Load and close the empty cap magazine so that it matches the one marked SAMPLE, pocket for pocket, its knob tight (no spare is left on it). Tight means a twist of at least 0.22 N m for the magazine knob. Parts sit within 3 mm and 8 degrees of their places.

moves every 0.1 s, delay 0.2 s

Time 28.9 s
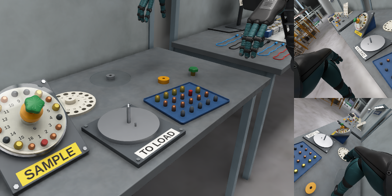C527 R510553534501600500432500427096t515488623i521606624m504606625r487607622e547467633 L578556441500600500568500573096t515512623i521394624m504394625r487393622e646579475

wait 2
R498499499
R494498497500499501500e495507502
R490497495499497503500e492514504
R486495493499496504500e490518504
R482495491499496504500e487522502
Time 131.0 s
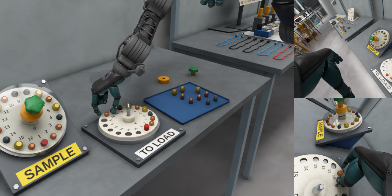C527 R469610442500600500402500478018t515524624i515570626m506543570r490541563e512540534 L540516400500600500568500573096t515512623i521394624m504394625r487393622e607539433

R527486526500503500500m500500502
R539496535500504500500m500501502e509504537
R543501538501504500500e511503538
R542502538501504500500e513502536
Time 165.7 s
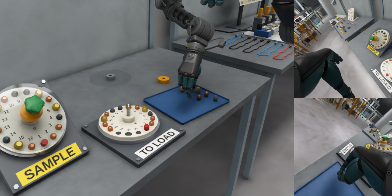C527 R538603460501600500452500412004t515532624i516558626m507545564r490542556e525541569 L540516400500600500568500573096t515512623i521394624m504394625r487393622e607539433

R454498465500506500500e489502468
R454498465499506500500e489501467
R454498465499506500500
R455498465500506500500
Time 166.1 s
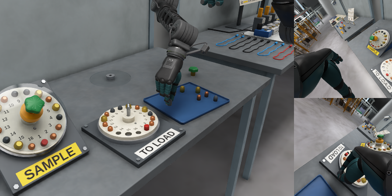C527 R518602445500600501445501417004t515532624i516558626m507546563r490543556e520543556 L540516400500600500568500573096t515512623i521394624m504394625r487393622e607539433

R455498465500507500500
R455498465500506500500
R456499466500506501500
R462503471499505501500
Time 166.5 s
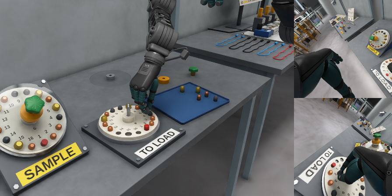C527 R499601430501600500437501422004t515532624i516558626m507546563r490543556e516542540 L540516400500600500568500573096t515512623i521394624m504394625r487393622e607539433

R470509477499504500500
R482516487500503500500
R493519494500502501500e501498488
R500514499e501500496
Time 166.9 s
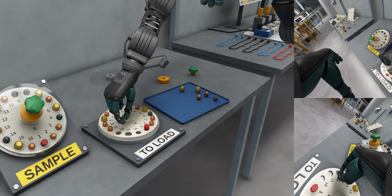C527 R483603418501600500432501427004t515532624i516558626m507546563r490543556e514539525 L540516400500600500568500573096t515512623i521394624m504394625r487393622e607539433

hold
hold
hold
R499501501
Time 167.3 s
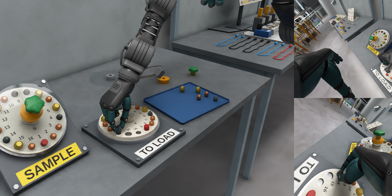C527 R481608416500600500431500428004t515532624i516558626m507546563r490543556e514539521 L540516400500600500568500573096t515512623i521394624m504394625r487393622e607539433

R499502502
R499503501
R500504500
R500504500
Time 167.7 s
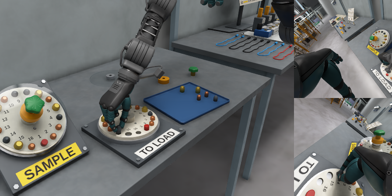C527 R481609416500600500431500428004t515532624i516558626m507546563r490543556e514539521 L540516400500600500568500573096t515512623i521394624m504394625r487393622e607539433

R500504500
hold
hold
R500500500
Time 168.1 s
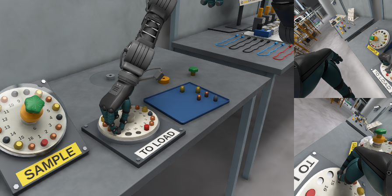C527 R481611416500600500431500428004t515532624i516558626m507546563r490543556e515539521 L540516400500600500568500573096t515512623i521394624m504394625r487393622e607539433

hold
Rt501509497i501492497
Rt500503499i500497499
Rt500499500i500501500
Rt500497500i500503500
Rt500495500i499505500
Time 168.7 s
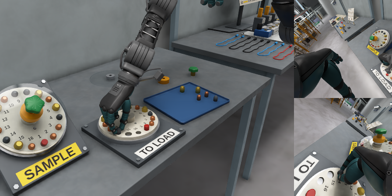C527 R481611416500600500431500428005t515532624i516559626m507546563r490543556e515539521 L540516400500600500568500573096t515512623i521394624m504394625r487393622e607539433

Rt500491500i499511500m500498504r500498504
Rt500495500i499508500m500497505r500499505
Rm500499505r500500506
Rm500500503r500499506
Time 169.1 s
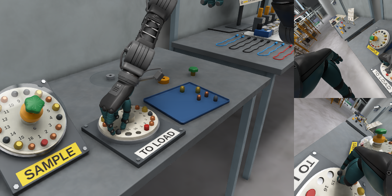C527 R481611416500600500431500428016t515525624i515567626m507544565r490542558e515539521 L540516400500600500568500573096t515512623i521394624m504394625r487393622e607539433

Rm500500502
R500498500m500500502r500499503
R500487500m500500502
R502475502m500500502r500500501
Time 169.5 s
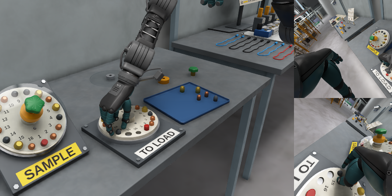C527 R481611416500600500431500428017t515524624i515570626m507543569r490541565e515539521 L540516400500600500568500573096t515512623i521394624m504394625r487393622e607539433

R511472512m499500502
R523477523500499499500m499500502
R532489533500498499500m500500502
R536498537500498500500m500500502e505506542
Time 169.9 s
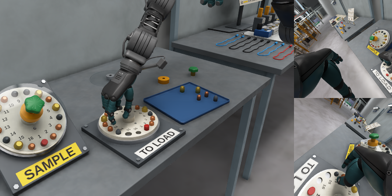C527 R484601419500600500431500428017t515524624i515570626m506543571r490541566e514539525 L539516399500600500568500573096t515512623i521394624m504394625r487393622e607539433

R538503539
R538504539501498500500m500501502
R538505539
R538505539500498500500
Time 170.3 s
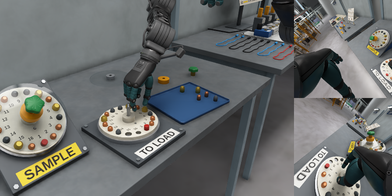C527 R499600435500600499432500426017t515524624i515570626m506543573r490541566e516542543 L540516400500600500568500573096t515512623i521394624m504394625r487393622e607539433

R537504540e509497539
R534504542500498499500
R529504544501498499500
R527505547
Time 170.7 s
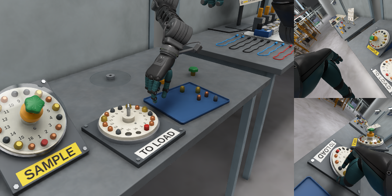C527 R515601452500600499434499425018t515524624i515570626m506544574r490541566e521542559 L540516400500600500568500573096t515512623i521394624m504394625r487393622e607539433

R525505548500498500500
R522504549e501477541
R520504550500498500500e499474538
R520504549e500473536
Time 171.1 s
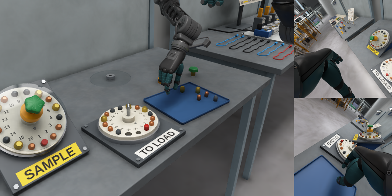C527 R526603471500600499436500423018t515524624i515570626m506544574r490541566e524537577 L540516400500600500568500573096t515512623i521394624m504394625r487393622e607539433

R521505548501498500500e500473533
R520505546e500473529
R518506541500499499500
R515508534500499499500
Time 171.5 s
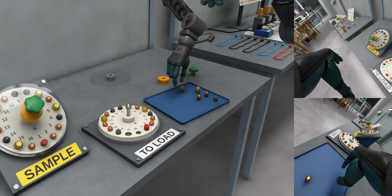C527 R534604492500600500438500421018t515524624i515570626m506544574r490541566e524526592 L540516400500600500568500573096t515512623i521394624m504394625r487393622e607539434

R509512522
R504515510
R501511503
hold
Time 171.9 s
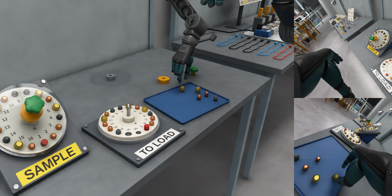C527 R539609504501600500439500421018t515524624i515570626m506544574r490541566e524518600 L540516400500600500568500573096t515512623i521394624m504394625r487393622e607539434

hold
hold
R499508500500500501500
R498516500
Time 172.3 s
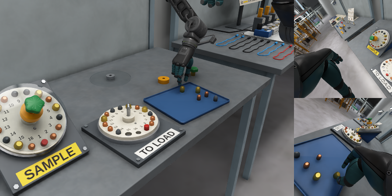C527 R540610505501600500439500421018t515524624i515570626m506544574r490541566e525518600 L540516400500600500568500573096t515512623i521394624m504394625r487393622e607539434

R499517500
R500513500
R500507500
hold
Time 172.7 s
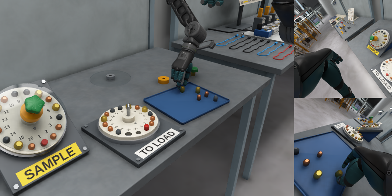C527 R539616505500600500439500421018t515524624i515570626m506544574r490541566e527521599 L540516400500600500568500573096t515512623i521394624m504394625r487393622e607539433

hold
hold
Rt500505500i500494500
hold
Ri501493500
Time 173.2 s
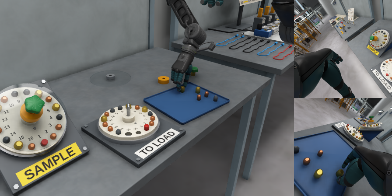C527 R539617505500600500439500421017t515524624i515570626m506544574r490541566e528522599 L540516400500600500568500573096t515512623i521394624m504394625r487393622e607539433

Rt500504500i501493500
Rt500504500i501494500
Rt500501500i500497499
Rt500503499i500494498m500500499
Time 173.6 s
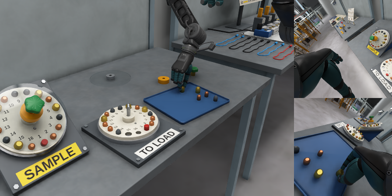C527 R539617505500600500439500421008t515529624i516562626m506544574r490541566e528522599 L540516400500600500568500573096t515512623i521394624m504394625r487393622e607539433

Rt500508498i501491497m500500497r500500498
Rt501512496i502488496r500500497
Rm500500497
R500493500t501512497m500500497r500500497
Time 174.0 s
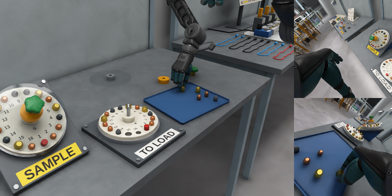C527 R539617505500600500439500421007t515529624i516560625m507544573r490541565e528522599 L540516400500600500568500573096t515512623i521394624m504394625r487393622e607539433

R500480500m500500497r500500497
R496470495500499500500m500500497
R491465485m500500497r500500497e482492498
R484471472500499500500
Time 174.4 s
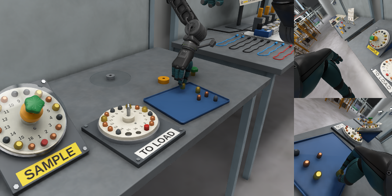C527 R539612505500600500439500421007t515530624i516559625m507544569r490541561e527520600 L540516400500600500568500573096t515512623i521394624m504394625r487393622e607539434

R478483461500498500500t502512497m500500497r500501497
R475493455
R474497453500498500500m500500497
R473498453r500501499e491523466
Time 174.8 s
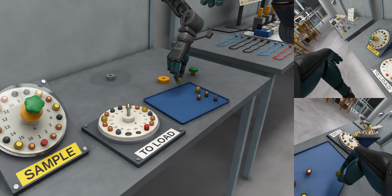C527 R532602492500600500441500419007t515530624i516559625m507544566r490541557e521521596 L540516400500600500568500573096t515512623i521394624m504394625r487393622e607539433

R473498453500499500500e490521464
R473498453500499500500e491519462
R474498453500498500500
R474498453500498500500
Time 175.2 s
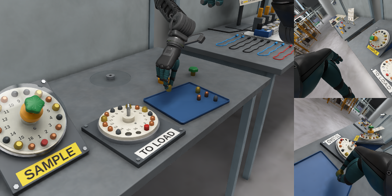C527 R521601472500600500442500418007t515530624i516560625m507544564r490542556e518530582 L540516400500600500568500573096t515512623i521394624m504394625r487393622e607539433

R473498453
R473498453499498500500
R473498453
R474498454500498500500e490504456
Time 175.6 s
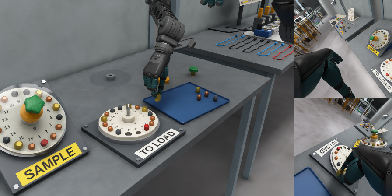C527 R509601452501600500444501417007t515530624i516560625m507544563r490542556e515537565 L540516400500600500568500573096t515512623i521394624m504394625r487393622e607539433

R474498453e490501455
R473498454e493498455
R474499455499499500500
R478502460499498500500
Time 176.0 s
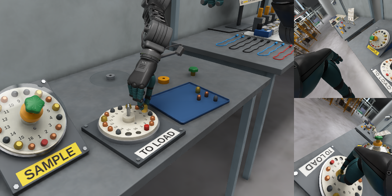C527 R498600432501600501447501415007t515530624i516560625m507544563r490542556e511539546 L540516400500600500568500573096t515512623i521394624m504394625r487393622e607539433

R481507466
R487513477500499501500
R494517489
R498515498
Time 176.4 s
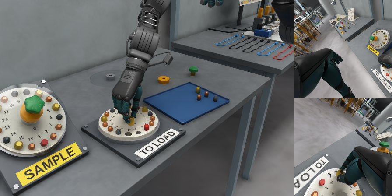C527 R489602416501600500448501414007t515530624i516560625m507544563r490542556e510537528 L540516400500600500568500573096t515512623i521394624m504394625r487393622e607539433

R500508501
R500502501
hold
hold
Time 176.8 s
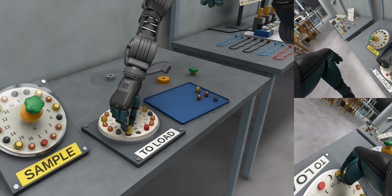C527 R488607415500600500449500414007t515530624i516560625m507544563r490542556e511537524 L540516400500600500568500573096t515512623i521394624m504394625r487393622e607539433

R499501500
R499503500
R499504500
R500505500
R500506500
